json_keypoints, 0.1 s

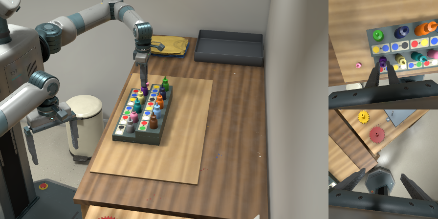R 441 -264 248, 0 0 -100, -54 -84 0, 128. L 416 450 108, 0 0 -100, 24 -97 0, 22. Base. Camera 1210 -1159 1211, -32 75 -57, 92 40 0
{"right": {"points": [441.0, -264.1, 368.2, 480.6, -201.8, 248.1, 401.2, -326.7, 248.3]}, "left": {"points": [416.7, 449.7, 227.7, 421.5, 429.2, 107.6, 411.2, 470.4, 107.7]}, "base": [0.0, 0.0, 0.000]}

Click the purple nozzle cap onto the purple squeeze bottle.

{"right": {"points": [440.1, -264.6, 368.3, 479.8, -202.2, 248.3, 400.4, -327.0, 248.3]}, "left": {"points": [415.3, 450.3, 232.2, 420.6, 429.8, 112.2, 410.2, 471.1, 112.3]}}
